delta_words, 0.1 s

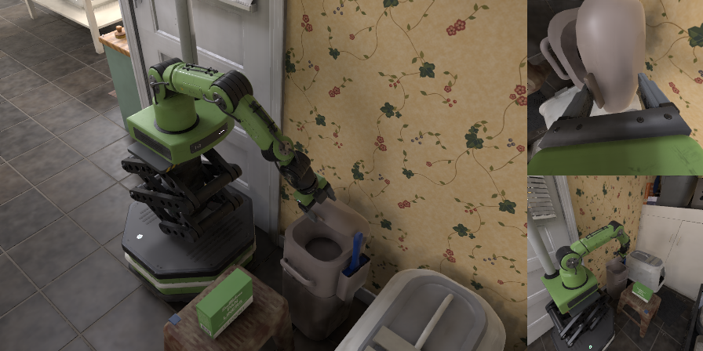R 174 990 953, 41 90 17, 67 -42 61, 78. Camera 1609, 0 67 74, 100 0 0

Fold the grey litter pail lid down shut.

R left 20 down 28 near 18 tipaway 4 tipright 6
